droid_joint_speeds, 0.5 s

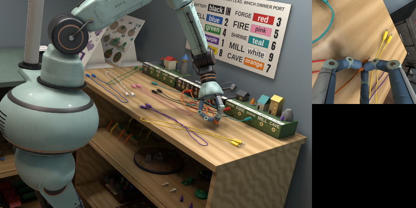R joints 10 47 97 126 -44 11, 491 -240 32, -8 -57 -82, -91 -29 29, 7, tips 0 -14 133, 6 3 130, -11 8 133. Torso joints 311. Base. Camera -437 -1158 539, 54 77 -34, 84 -54 11

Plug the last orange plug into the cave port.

[0.00, -0.02, 0.01, 0.01, -0.01, -0.01, 1.00, 0.000, 0.000, 0.000, 0.000, 0.000, 0.000, 0.000, 0.000, 0.000, 0.000, 0.000, 0.000, 0.000]
